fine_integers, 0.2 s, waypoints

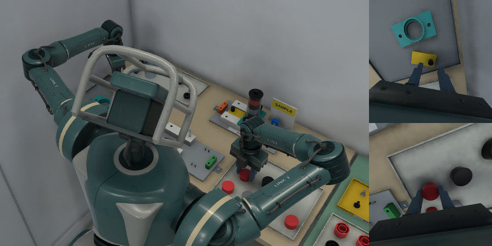R 415 -68 25, -1 -1 -100, 3 -100 1, 39. L 412 545 76, -1 2 -100, 41 91 1, 38. Base. Camera -383 -516 1192, 51 46 -72, 68 -74 1
41548,-6836,2514,31299,467,-92,3876,41206,54457,7616,-6605,-30629,-219,3777,0,0,0

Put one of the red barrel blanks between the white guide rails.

41544,-6840,2502,31296,472,-95,2918,41205,54459,7610,-6603,-30628,-219,3777,-1,0,0
